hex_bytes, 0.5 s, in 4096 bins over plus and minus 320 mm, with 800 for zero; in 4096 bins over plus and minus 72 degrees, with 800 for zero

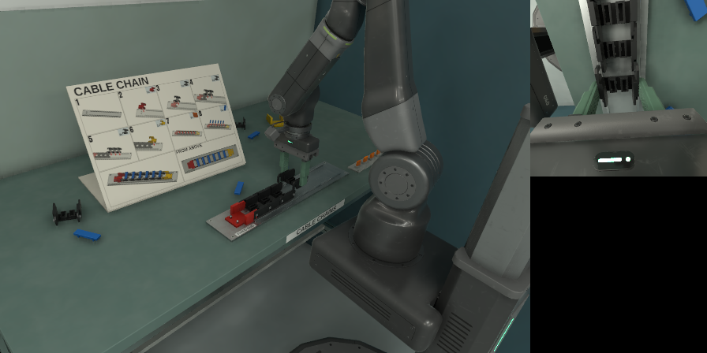R 117 540 906, 4 100 -4, -72 5 69, 56. Base. Camera 593, 4 52 86, 100 -8 0

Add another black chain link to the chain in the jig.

80380383C800800800942800800800
